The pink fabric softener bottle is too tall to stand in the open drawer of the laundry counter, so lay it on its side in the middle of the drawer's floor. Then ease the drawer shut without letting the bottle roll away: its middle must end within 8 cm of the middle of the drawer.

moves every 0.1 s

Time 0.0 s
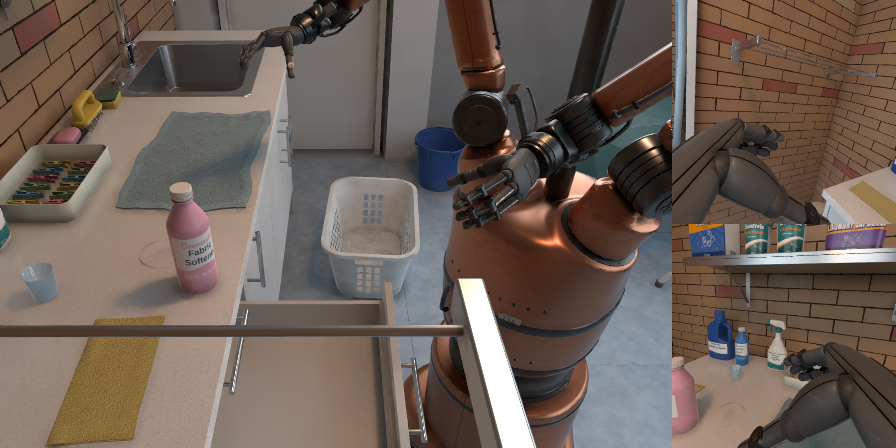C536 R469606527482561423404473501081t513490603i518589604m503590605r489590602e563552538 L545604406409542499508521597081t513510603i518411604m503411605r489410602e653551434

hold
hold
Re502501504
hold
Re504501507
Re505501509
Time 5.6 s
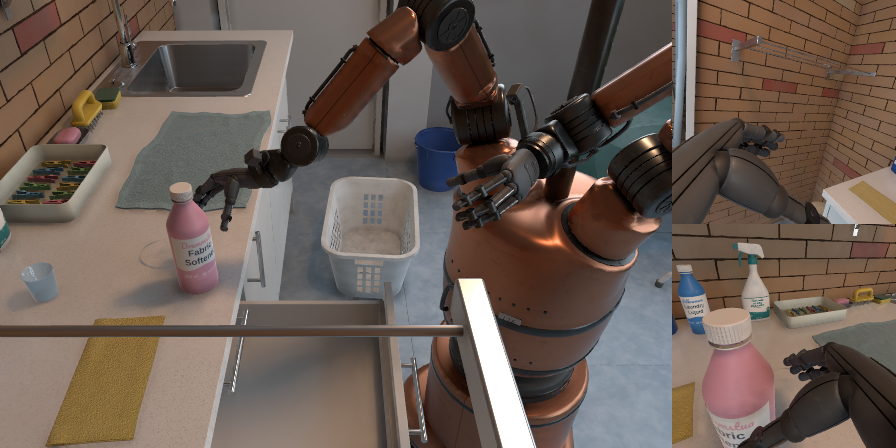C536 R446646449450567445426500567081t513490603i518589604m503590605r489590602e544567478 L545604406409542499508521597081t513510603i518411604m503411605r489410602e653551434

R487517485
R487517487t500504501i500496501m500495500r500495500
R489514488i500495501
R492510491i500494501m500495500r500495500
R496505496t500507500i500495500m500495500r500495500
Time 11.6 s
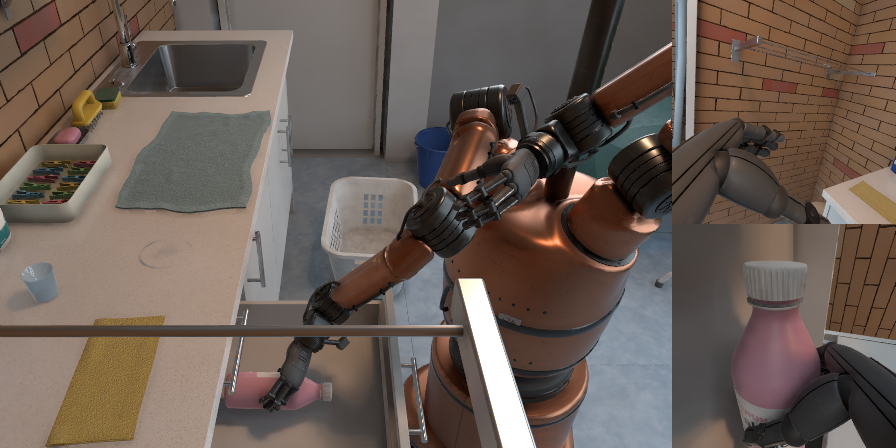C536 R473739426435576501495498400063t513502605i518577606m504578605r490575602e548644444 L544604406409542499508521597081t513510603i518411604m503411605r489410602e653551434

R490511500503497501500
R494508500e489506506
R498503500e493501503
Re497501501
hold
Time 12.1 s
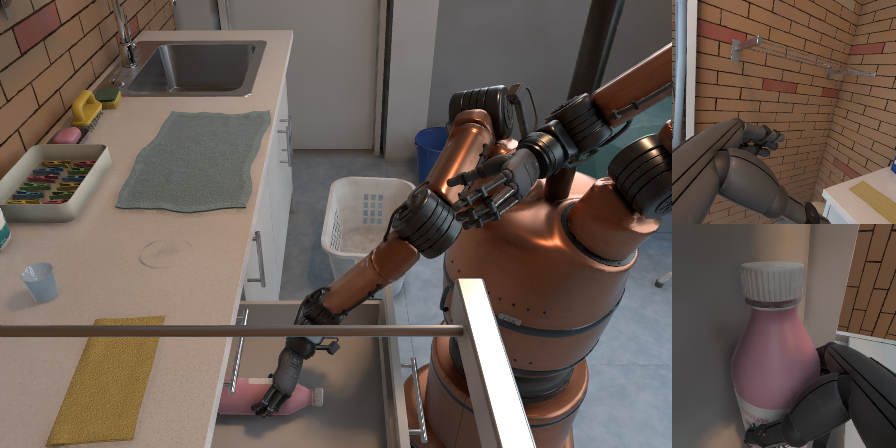C536 R470743426434575501498500400063t512502605i518577606m503578605r490575602e544646446 L545604406409542499508521597081t513510603i518411604m503411605r489410602e653551434

hold
hold
R500501501e487493505
Re475484510
R500501501e470482514
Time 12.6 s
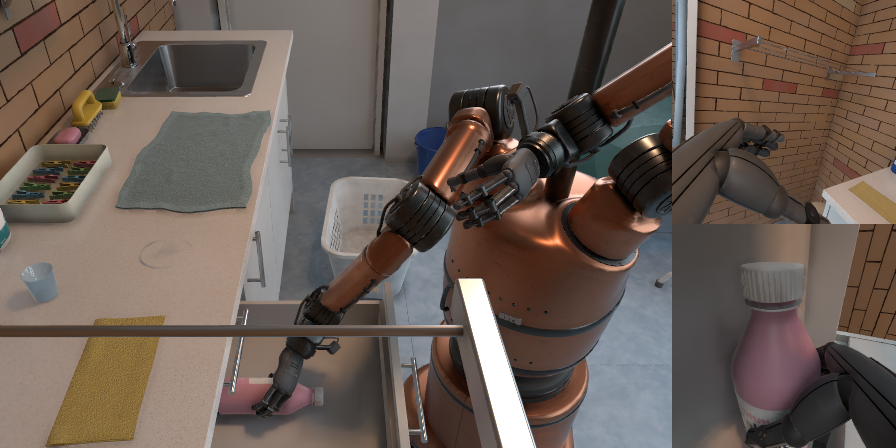C536 R470743426434575501498500400063t511502605i518577606m503578605r489575602e539643448 L545604406409542499508521597081t513510603i518411604m503411605r489410602e653551434

R501502501e471485516
Rt503535496i499487501r500494500e472488518
R501502501e473489520
R501502501e473493522
Rt502518500i500493501m500493500r500497500e480495518
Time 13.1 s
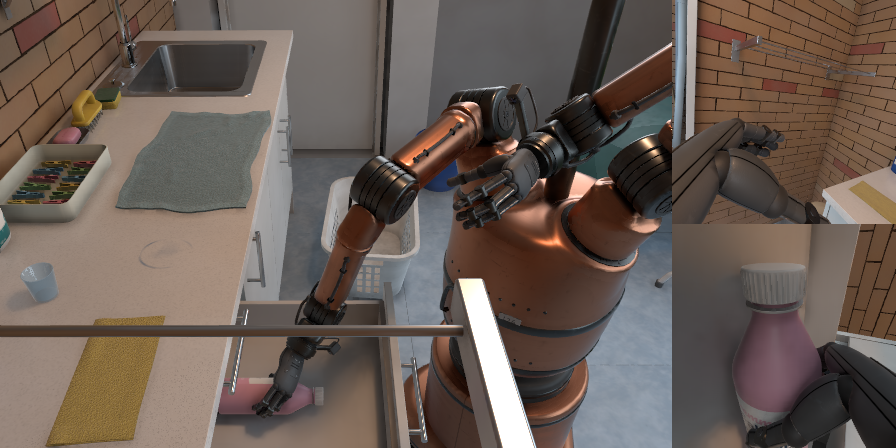C536 R469743426433574501498500400063t510502605i517577606m503578605r489576602e524635458 L545604406409542499509521597081t513510603i518411604m503411605r489410602e653551434

Rt499500500i501500500m501500500r501500500
Rt500498500i501502500m500502500r500502500
Rt500497500i500504500m500504500r500505500
Rt502492499i500508499m500511500r500515500
Rt503491499i500509498m500511500r500513500
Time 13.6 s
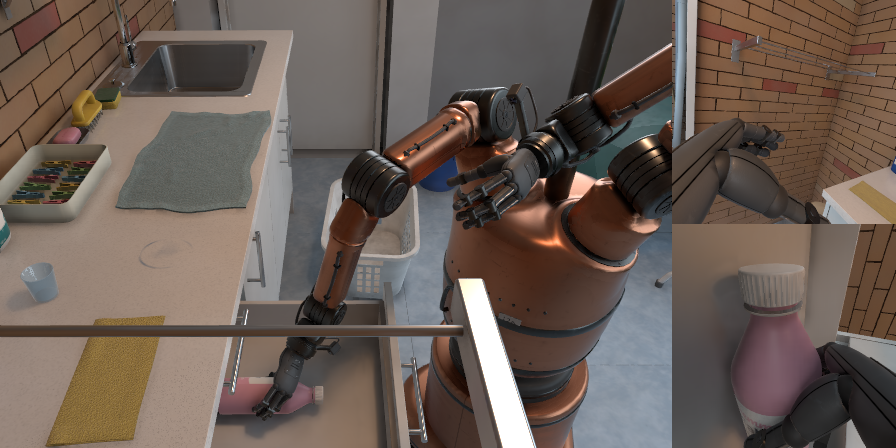C536 R469743426433575501498500400076t509495604i517584606m503583606r489582602e522635460 L545604406409542499508521597081t513510603i518411604m503411605r489410602e653551434

Rt504491498i500508498m500507500
Rt504495498i500505498r500502500
hold
Rt503499499i501502499
Rt503500500
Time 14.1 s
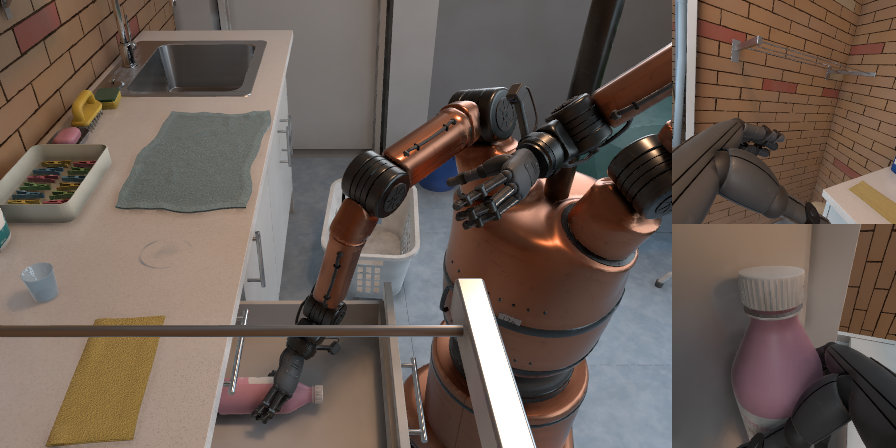C536 R469743426434575501498500400081t514486601i517590604m503590605r489591602e522635460 L545604406409542499508521597081t513510603i518411604m503411605r489410602e653551434

Rt501501500
Rt500502501i501502499
Rt500503501
Rt500504501
Rt501504501i500502499
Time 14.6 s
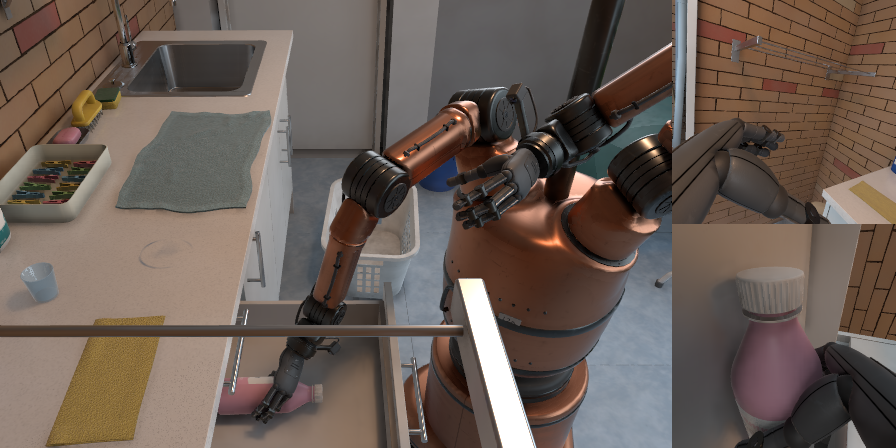C536 R469743426434575501498500400081t515489602i518589604m503590605r489591602e522635460 L545604406409542499508521597081t513510603i518411604m503411605r489410602e653551434

Rt502504501
Rt501503501
Rt502503500
Rt502502500
hold
hold
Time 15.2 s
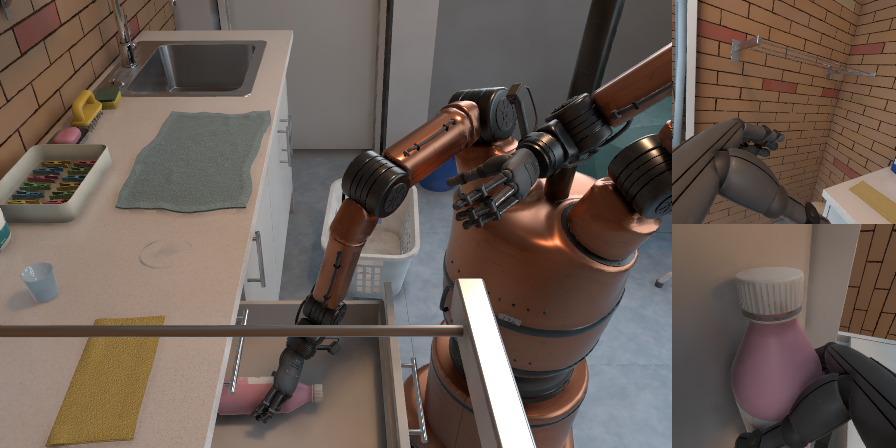C536 R469743426434575501498500400081t517493603i518589604m503590605r489591602e522635460 L545604406409542499508521597081t513510603i518411604m503411605r489410602e653551434

hold
Rt500501500
hold
Rt499501500
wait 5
Rt499500500
hold
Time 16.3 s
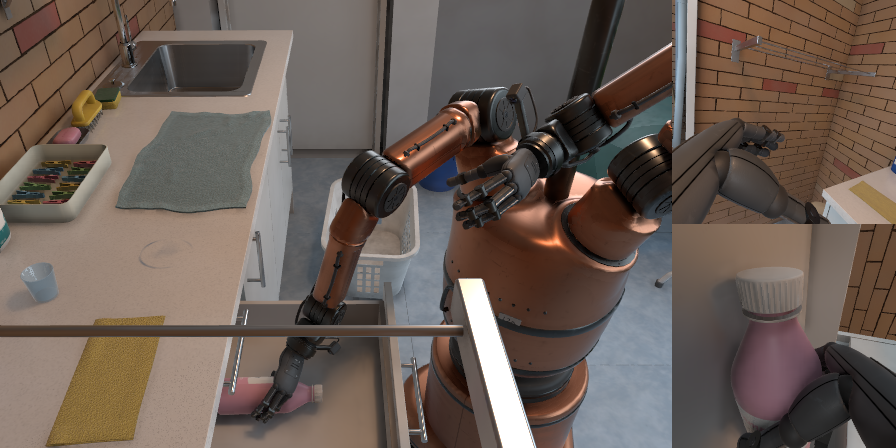C536 R469743426434575501498500400081t515494603i518589604m503590605r489591602e522635460 L545604406409542499508521597081t513510603i518411604m503411605r489410602e653551434

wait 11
Rt501500500
Ri501501499
hold
hold
hold
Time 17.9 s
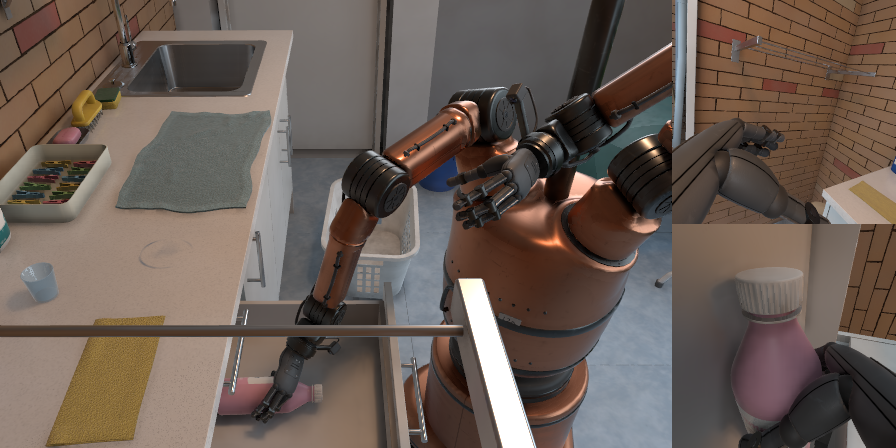C536 R469743426434575501498500400081t514494603i518588604m503590605r489591602e522635460 L545604406409542499508521597081t513510603i518411604m503411605r489410602e653551434

hold
Ri500502498
Ri500503498
Ri500503498
Ri500504498
hold
Ri500504498
R504495500i501504498
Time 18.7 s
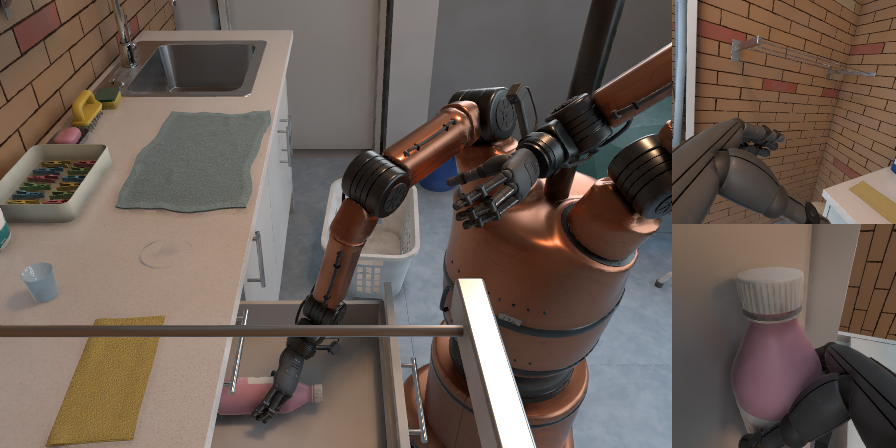C536 R470743426434575502498500400081t514494603i517590604m503590605r489591602e522635460 L545604406409542499508521597081t513510603i518411604m503411605r489410602e653551434

R509487500i501504498
R515476499t500499501i501502499
R522469500t499497501i500501500
R529466499i499500500
R535465500t499497500
